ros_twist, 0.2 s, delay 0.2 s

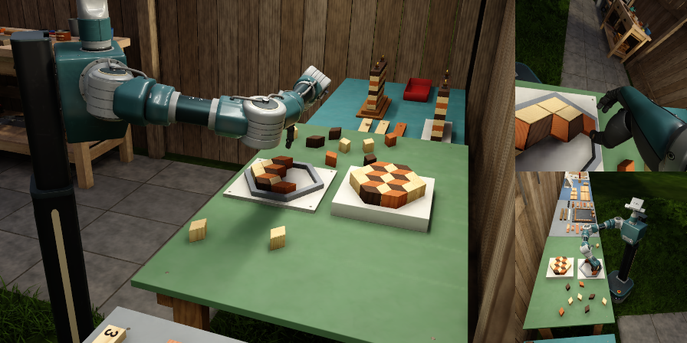R 548 -4 102, -1 -1 -100, -33 94 -1, 44, tips 15 17 125, 23 76 126, 6 76 125, -10 41 62, -22 40 56. Base. Camera -20 -1319 650, 32 85 -41, 94 -35 1

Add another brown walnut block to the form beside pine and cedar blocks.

twist: {linear: {x: 0.000, y: -0.001, z: 0.012}, angular: {x: 0.00, y: 0.00, z: 0.00}}
gripper: {position: 0.044}
thumb: {thumb_x: 0.000, thumb_y: 0.000, thumb_z: 0.000}
index: {index_x: 0.000, index_y: 0.000, index_z: 0.000}
middle: {middle_x: 0.000, middle_y: 0.000, middle_z: 0.000}
ring: {ring_x: 0.000, ring_y: 0.000, ring_z: 0.006}
little: {little_x: 0.000, little_y: 0.000, little_z: 0.000}
cmd_vel: {linear: {x: 0.000, y: 0.000}, angular: {z: 0.00}}
